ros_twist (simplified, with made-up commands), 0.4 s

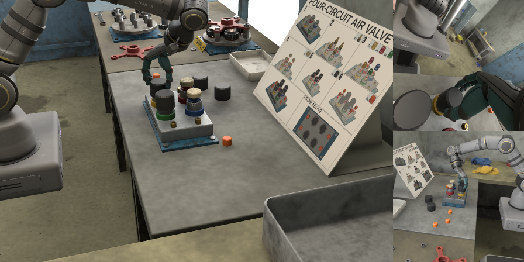R 440 38 100, 0 0 -100, -65 76 0, 43, tips 13 11 105, 20 68 106, 6 65 106. Base. Camera 253 -1029 562, 22 84 -49, 96 -27 -2

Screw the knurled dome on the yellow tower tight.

twist: {linear: {x: 0.003, y: -0.001, z: 0.001}, angular: {x: 0.01, y: 0.00, z: -1.78}}
gripper: {position: 0.037}
thumb: {thumb_x: -0.001, thumb_y: 0.006, thumb_z: -0.002}
index: {index_x: 0.000, index_y: -0.005, index_z: -0.002}
middle: {middle_x: 0.000, middle_y: 0.005, middle_z: -0.004}
cmd_vel: {linear: {x: 0.000, y: 0.000}, angular: {z: 0.000}}
